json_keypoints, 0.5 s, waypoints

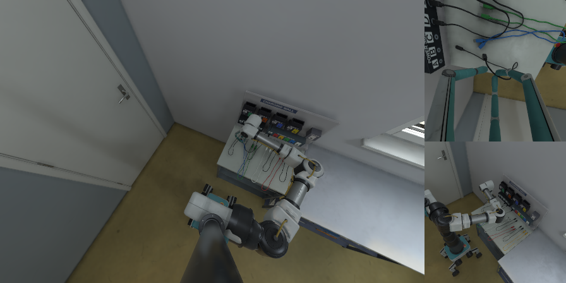R 565 28 933, 5 13 -99, -94 34 -1, 16, tips 0 -27 199, 6 4 201, -8 3 200. Base. Camera 40 20 1931, 38 18 -91, 41 -91 0
{"arm": {"points": [558.3, 12.0, 1051.8, 581.5, 21.5, 933.1, 548.0, 33.5, 932.9], "thumb": [0.0, -26.7, 199.4], "index": [6.3, 3.7, 201.5], "middle": [-7.9, 3.3, 200.0]}, "base": [0.0, 0.0, 0.000]}

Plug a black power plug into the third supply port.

{"arm": {"points": [536.5, 6.2, 1041.9, 553.0, 16.1, 922.4, 520.8, 16.8, 922.3], "thumb": [0.0, -26.5, 199.3], "index": [4.4, 3.1, 200.9], "middle": [-6.7, 4.0, 199.6]}}
